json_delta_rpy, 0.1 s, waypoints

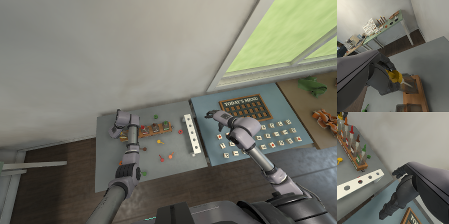R 350 -330 1092, 0 0 -100, 91 42 0, 96, tips 15 -12 123, 26 105 124, 5 106 125, -16 106 122, -40 102 103. L 453 312 951, 0 0 -100, 38 -92 0, 29, tips 15 -24 124, 23 -70 125, 5 -68 125, -11 -40 64, -27 -38 58. Base. Camera 215 -11 1789, 36 -7 -93, -20 -98 0

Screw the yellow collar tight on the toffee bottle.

{"right": {"position": {"x": -0.1, "y": 0.1, "z": 0.0}, "rotation": {"roll": 0.2, "pitch": -0.1, "yaw": 0.1}, "thumb": {"thumb_x": 0.0, "thumb_y": 0.1, "thumb_z": 0.0}, "index": {"index_x": 0.0, "index_y": -0.1, "index_z": 0.0}, "ring": {"ring_x": 0.0, "ring_y": -0.1, "ring_z": 0.0}}, "left": {"position": {"x": 0.1, "y": 0.2, "z": -1.6}, "rotation": {"roll": -0.1, "pitch": 0.1, "yaw": -35.2}, "grip": 0.15, "thumb": {"thumb_x": 3.8, "thumb_y": -37.5, "thumb_z": -15.1}, "index": {"index_x": -2.0, "index_y": 21.0, "index_z": -7.0}, "middle": {"middle_x": 0.0, "middle_y": 20.0, "middle_z": -9.0}, "ring": {"ring_x": 0.0, "ring_y": 0.0, "ring_z": -4.0}, "little": {"little_x": 0.0, "little_y": 0.0, "little_z": -1.9}}, "base": {"forward": -0.2, "left": 0.0, "turn_left": 0.0}}
